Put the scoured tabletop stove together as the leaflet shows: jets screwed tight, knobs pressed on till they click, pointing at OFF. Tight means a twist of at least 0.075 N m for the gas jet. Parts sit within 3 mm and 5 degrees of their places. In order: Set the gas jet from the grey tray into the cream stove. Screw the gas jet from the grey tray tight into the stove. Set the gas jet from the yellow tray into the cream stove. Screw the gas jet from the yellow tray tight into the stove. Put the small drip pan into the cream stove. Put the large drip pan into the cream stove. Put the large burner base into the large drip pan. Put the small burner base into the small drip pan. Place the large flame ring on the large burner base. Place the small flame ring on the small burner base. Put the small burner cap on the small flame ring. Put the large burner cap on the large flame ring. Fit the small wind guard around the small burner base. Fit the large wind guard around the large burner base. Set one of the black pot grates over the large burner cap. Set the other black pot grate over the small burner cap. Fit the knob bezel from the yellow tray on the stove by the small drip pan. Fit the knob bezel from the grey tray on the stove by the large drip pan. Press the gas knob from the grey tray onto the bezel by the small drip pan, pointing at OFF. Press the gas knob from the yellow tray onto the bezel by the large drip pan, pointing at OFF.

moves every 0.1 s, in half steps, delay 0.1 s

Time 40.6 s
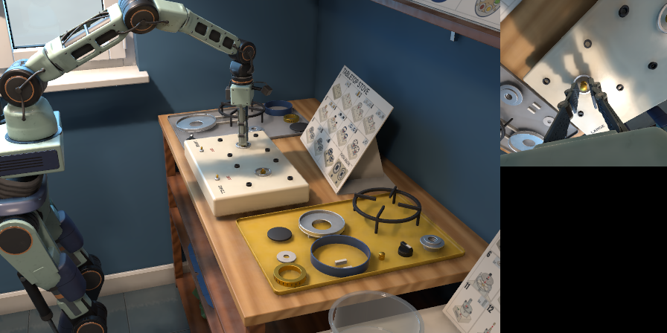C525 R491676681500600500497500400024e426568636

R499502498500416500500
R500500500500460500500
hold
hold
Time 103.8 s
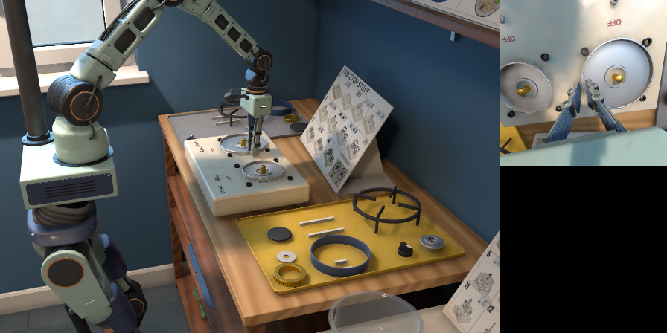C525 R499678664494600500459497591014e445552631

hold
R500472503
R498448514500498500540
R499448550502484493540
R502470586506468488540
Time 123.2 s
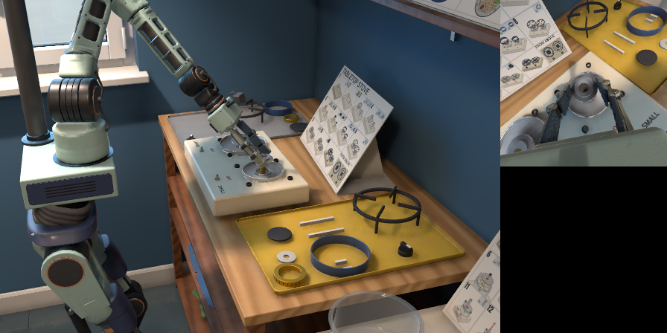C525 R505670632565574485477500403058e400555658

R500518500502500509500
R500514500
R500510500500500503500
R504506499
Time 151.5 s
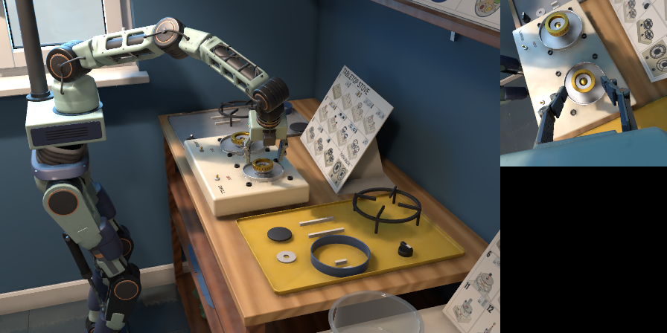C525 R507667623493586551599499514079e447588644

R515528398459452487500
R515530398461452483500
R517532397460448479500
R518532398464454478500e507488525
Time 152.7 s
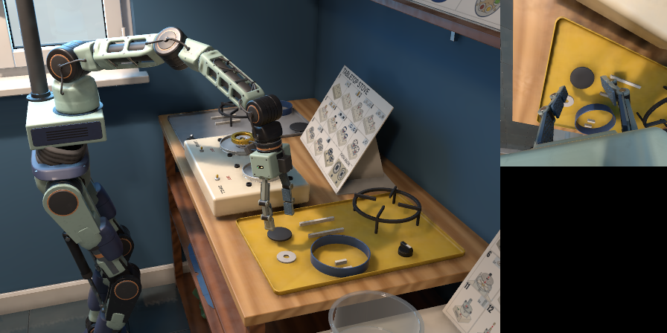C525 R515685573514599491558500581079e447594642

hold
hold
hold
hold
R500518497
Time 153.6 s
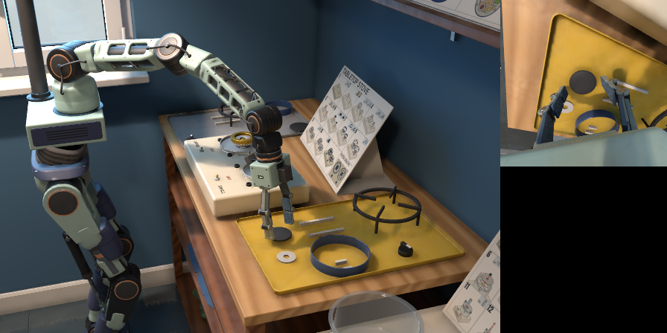C525 R515692572513599490558500581079e448598641

R500512500
hold
hold
hold
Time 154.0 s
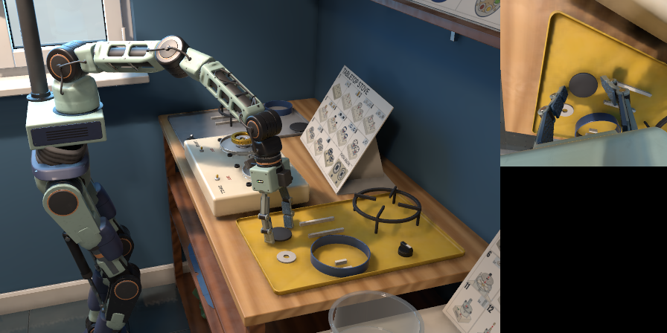C525 R515694572514599490558500581079e448599640

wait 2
R500500500500500500460
R500500500500500500460
R500500500500500500460
R500500500500500500460
R500500500500500500460
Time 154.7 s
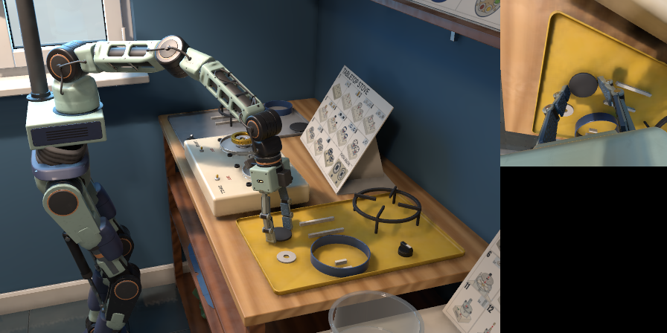C525 R515694572514599490558500581063e448599640

R500500500500500500490
R500500500500500500490
R500500500500500500490
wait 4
R498474510
R494448525499498498500
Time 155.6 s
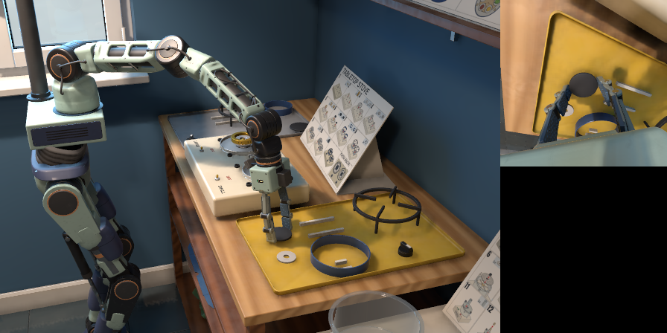C525 R515694572514599490558500581062e448599640

R493430552499494498500
R489432576500490500500e502420573
R486434588500488503500
R484436592500488503500
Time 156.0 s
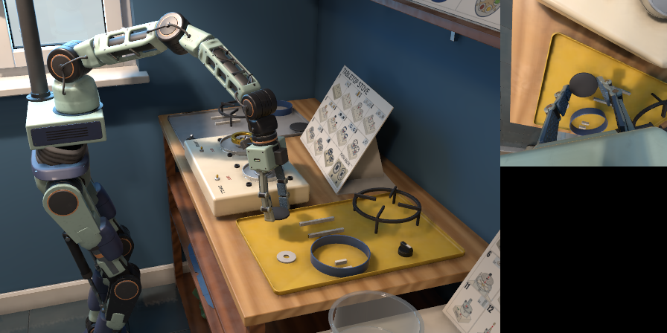C525 R513682583516598490555499584062e448584652

R484442592501488502500
R484448598501488502500
R483458601500488503500
R485466602501488502500e472454571
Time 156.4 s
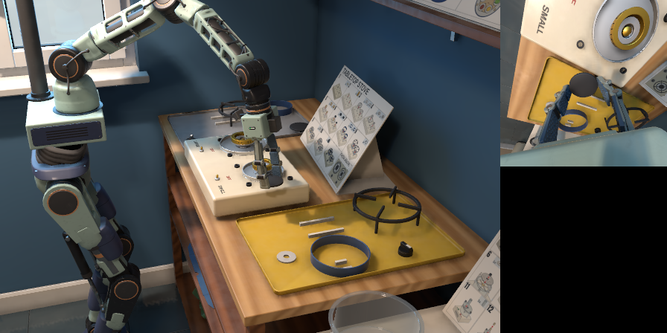C525 R510669603517598491547500588062e443567669

R485478599501488502500
R486488594501488502500
R489498576501490502500
R491506553501494502500
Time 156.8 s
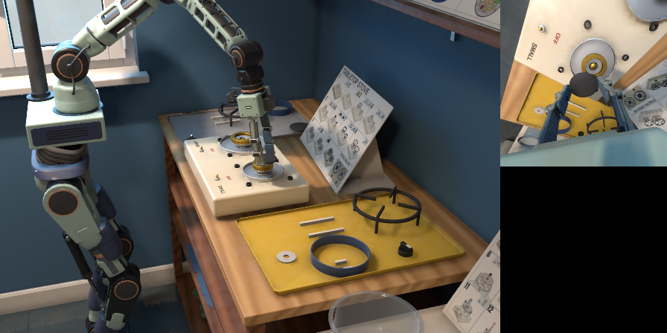C525 R507664625517598493539500592062e436557684

R497512525501496502500
R499512508
hold
hold
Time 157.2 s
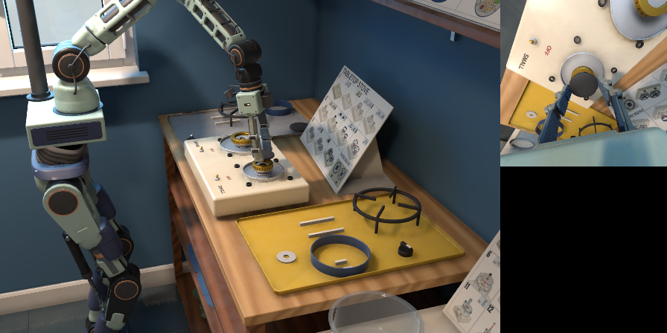C525 R505666632516598494535500594062e435556687

hold
hold
hold
R498510501
R497518503
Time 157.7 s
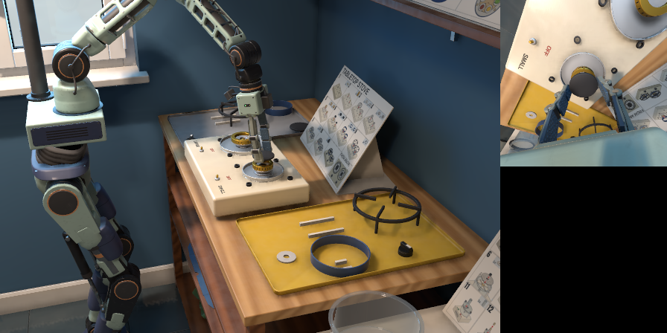C525 R505666632516598494535500594062e435556687

R498518501
R500512500
R500512500
R500512500
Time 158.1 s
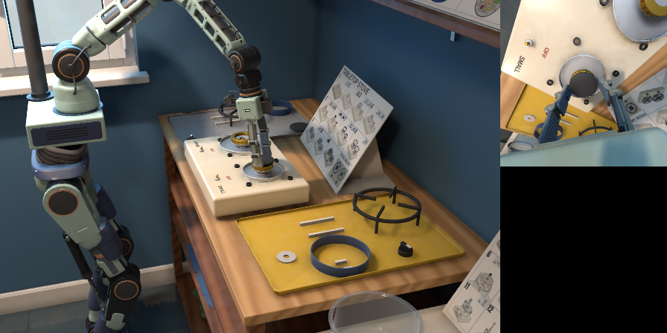C525 R505670633516598494535500594062e436557686

hold
hold
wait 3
R500502500500500500514
hold
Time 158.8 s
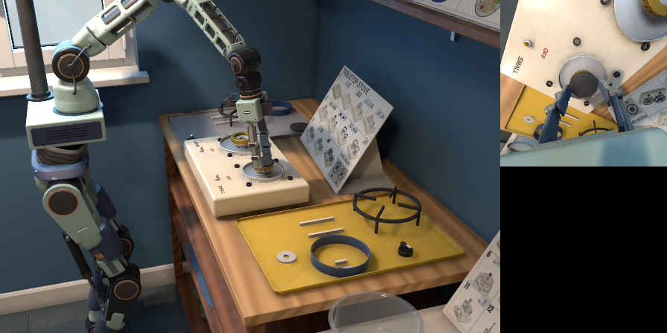C525 R505671633516598494535500594062e436558686

hold
hold
hold
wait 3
R500474503
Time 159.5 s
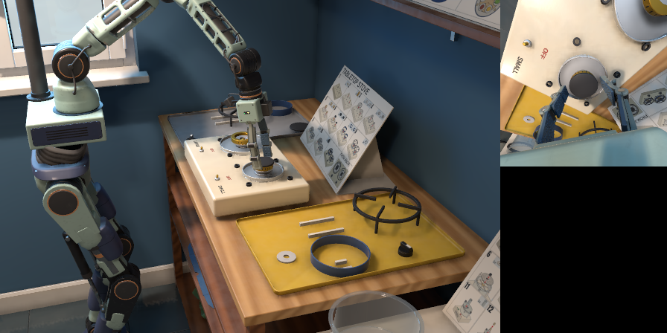C525 R505672633516598494535500594076e436558686

R503450513500492503518
R510460551502466512500e491494515
R518488586502442519500e507514518
R523504602502436522500e513524523
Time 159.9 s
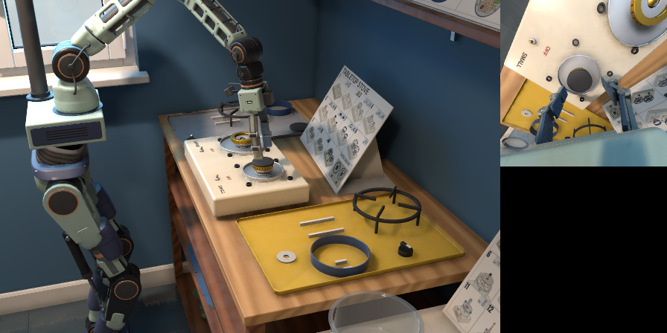C525 R506664637514599496525500597087e434555688

R522504603501440520500
R520506602496434521500
R520508595495428522500
R521512596492430522500
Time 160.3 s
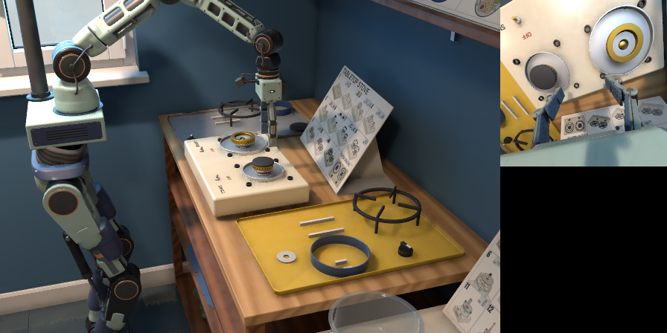C525 R511665660498600498475501597094e438561693

R522512598489434519500
R522514603485430517500
R521514599484428515500
R523516599483428514500e504564559
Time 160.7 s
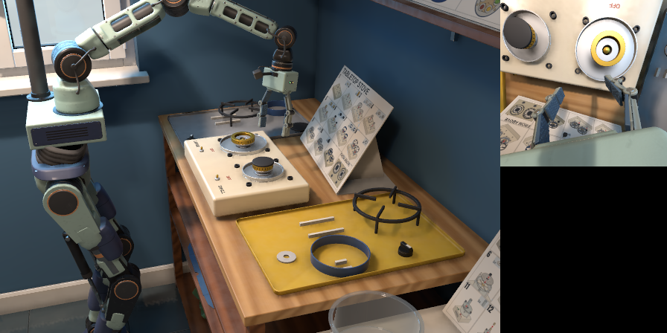C525 R516667681487598485428501570094e442573702

R525516601480428511500
R525518601479430506500
R524516604477428503500
R525516601476428499500
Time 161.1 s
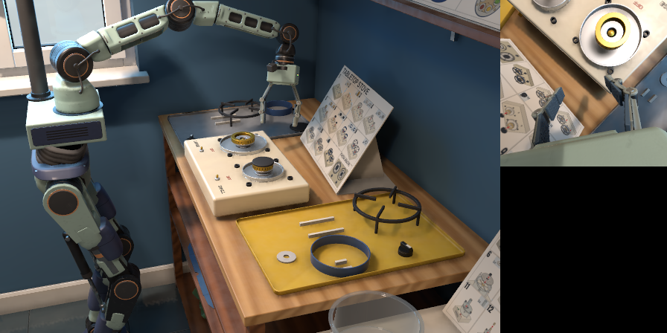C525 R521671703492593465402500522094e442587715

R527518601478428498500
R532518600477426493500
R536520599478424489500
R539522597483430488500
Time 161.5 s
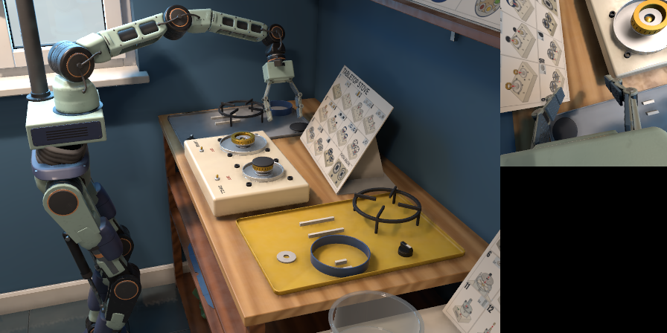C525 R527675725517585450406500467094e435596728

R544524596484434487500
R549526586486436486500
R546526576489438483500
R535524554494456487500e474510526
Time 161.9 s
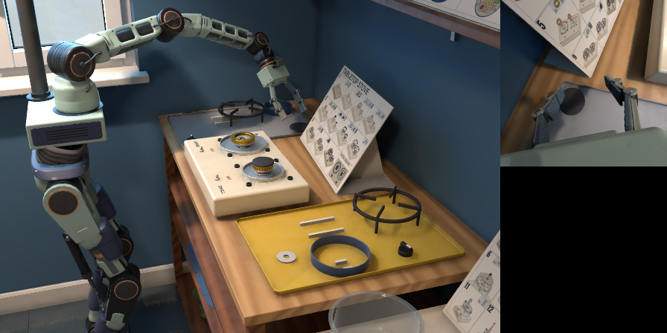C525 R536680746549576456434499425094e428600738

R522522534498476491500
R513518516
R504514505502496499500
hold
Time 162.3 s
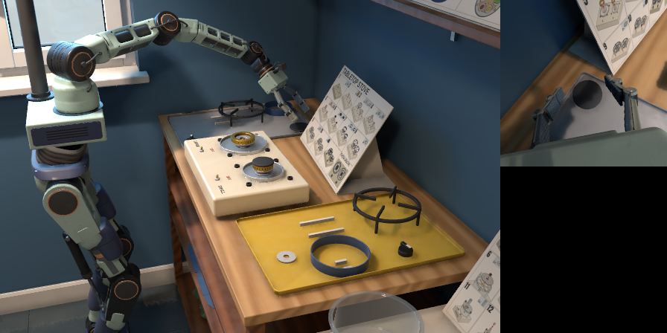C525 R542685754562571466452500412094e425604741

hold
hold
hold
hold
hold
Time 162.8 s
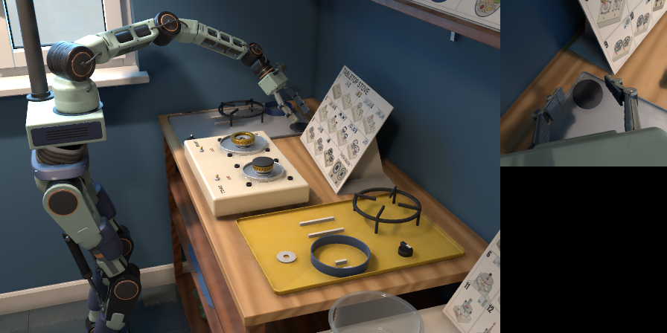C525 R542686754562571467453500412094e425603741

R499518498500496500494
R496534498500490500500
R496538498
R498530501
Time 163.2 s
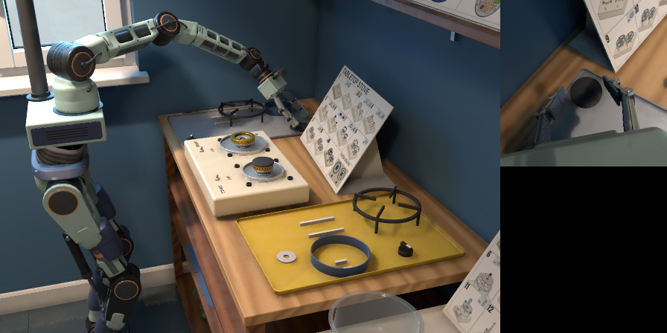C525 R541690754564571470457500410088e424604742

R500522500
R502512499
hold
hold
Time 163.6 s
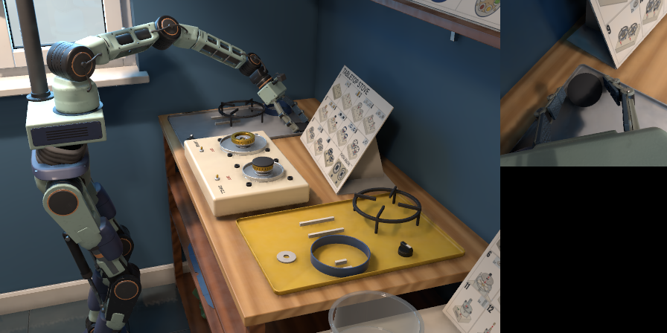C525 R541694754564571470457500410089e424607742

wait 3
R500500500500500500460
R500500500500500500460
R500500500500500500460
R500500500500500500460
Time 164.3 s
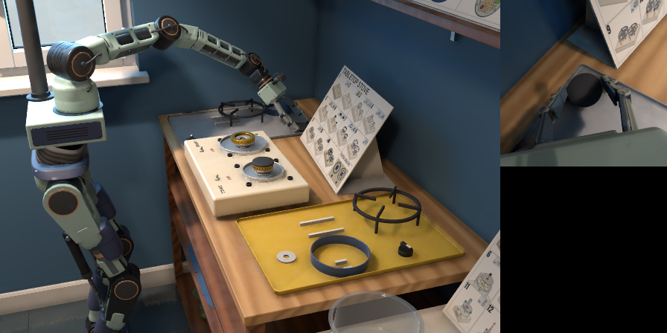C525 R541694754564571470457500410079e425607742

R500502500500500500490
R500502500500500500490
R500502500500500500490
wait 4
R495478497
R486454488
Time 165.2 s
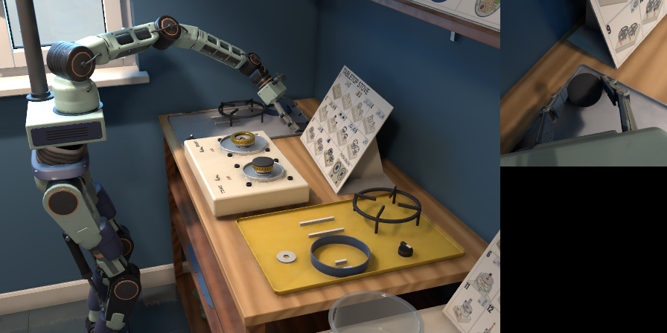C525 R541694754564571470457500410078e425607742

R467438472
R445442451
R437448438
R439456431497504500500
